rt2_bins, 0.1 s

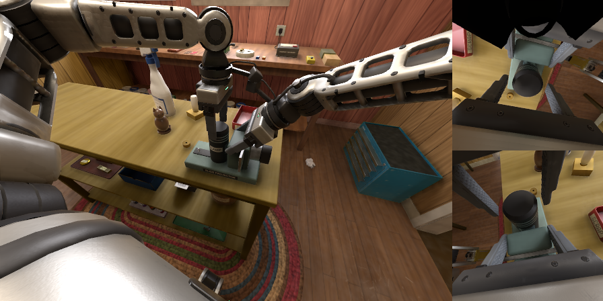R 417 164 1011, -11 67 -73, 99 16 0, 79. L 409 213 1052, -1 0 -100, -99 -16 1, 77. Base. Head 27 45. Camera 112 37 1297, 63 32 -71, 45 -89 0

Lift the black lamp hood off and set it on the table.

0 128 128 128 128 128 128 88 128 128 122 128 128 128 76 128 128 128 128 128
